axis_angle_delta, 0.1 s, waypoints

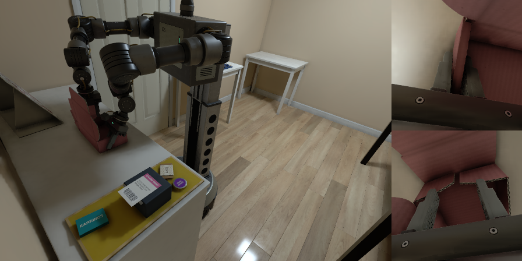R 515 -115 873, 1 0 -100, -99 -10 -1, 54. L 502 94 825, 53 8 -84, 15 -99 0, 14. Base. Camera 639 868 1407, -53 -64 -55, -80 59 9

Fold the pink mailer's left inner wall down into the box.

right position: -0.3 -0.8 2.6; rotation: 0.03 -0.45 0.89 8.5; gripper: 5.1
left position: 0.2 0.0 -0.2; rotation: 0.18 -0.98 -0.05 0.9; gripper: 1.3
base: 0.0 0.0 0.0
